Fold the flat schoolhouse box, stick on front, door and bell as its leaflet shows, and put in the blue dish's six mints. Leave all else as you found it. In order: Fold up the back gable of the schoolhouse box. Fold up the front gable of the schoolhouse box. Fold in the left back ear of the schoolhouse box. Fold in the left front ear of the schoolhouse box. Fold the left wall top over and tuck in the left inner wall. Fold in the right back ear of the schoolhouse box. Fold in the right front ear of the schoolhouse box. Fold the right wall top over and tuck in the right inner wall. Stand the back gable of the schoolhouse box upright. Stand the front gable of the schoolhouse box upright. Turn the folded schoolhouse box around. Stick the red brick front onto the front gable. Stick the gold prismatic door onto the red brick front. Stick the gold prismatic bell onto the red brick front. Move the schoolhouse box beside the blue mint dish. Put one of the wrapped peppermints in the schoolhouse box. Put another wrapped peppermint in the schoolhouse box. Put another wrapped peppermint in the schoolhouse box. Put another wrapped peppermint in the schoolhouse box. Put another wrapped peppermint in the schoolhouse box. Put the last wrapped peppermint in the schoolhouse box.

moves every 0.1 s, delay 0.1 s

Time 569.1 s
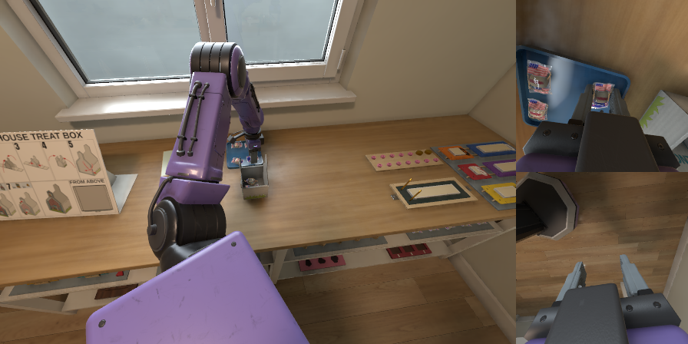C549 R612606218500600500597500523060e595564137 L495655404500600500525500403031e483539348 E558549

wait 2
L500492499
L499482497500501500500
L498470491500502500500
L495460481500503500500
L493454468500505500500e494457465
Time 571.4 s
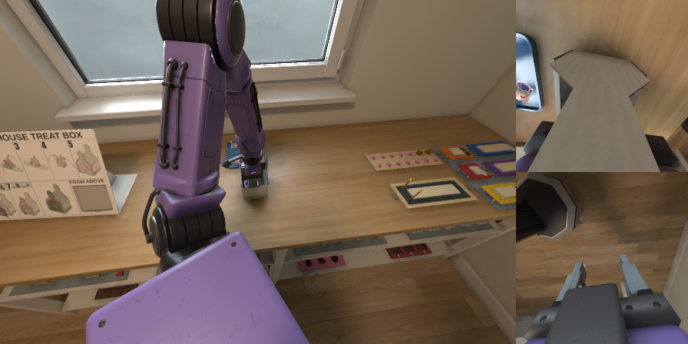C549 R612606218500600500597500523060e595564137 L496647364500600500515500401037e484518328 E558549

hold
hold
hold
hold
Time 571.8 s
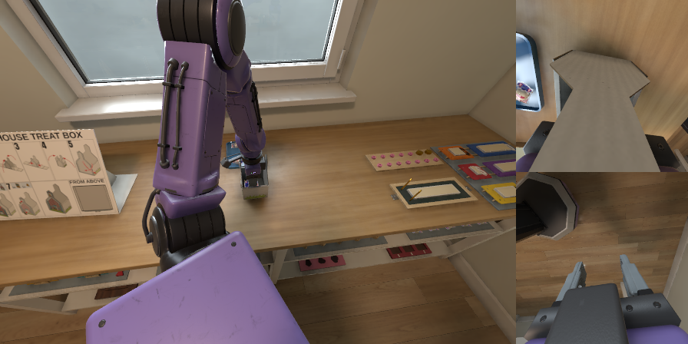C549 R612606218500600500597500523060e595564137 L496647364500600500515500401037e484518328 E558549

L500488501
L500477503
L499464510
L497460519
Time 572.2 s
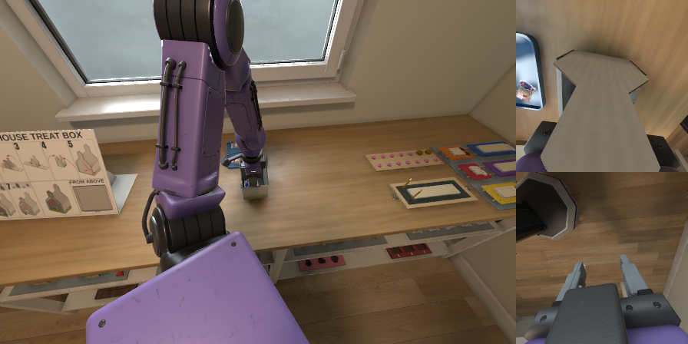C549 R612606218500600499597500523060e595564137 L496644364500600500515500401037e483515324 E558549

L494465536500501500500
L490476551500503500500
L482492562500509500500
L474506566500516500503
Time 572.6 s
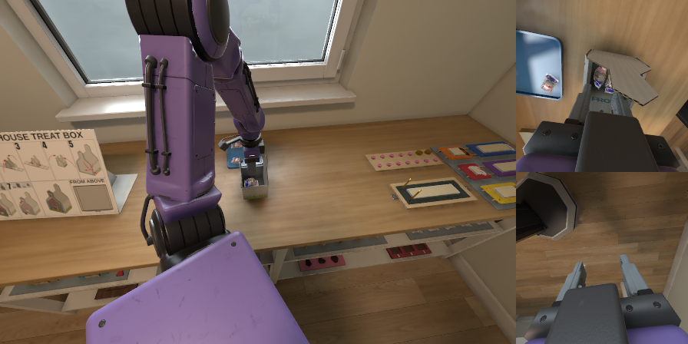C549 R612606218500600500597500523060e595564137 L494633375500600500513500401037e478515325 E558549

L467518563500525500500
L463526557500530500500
L467529546501530500500
L473528534501525500500
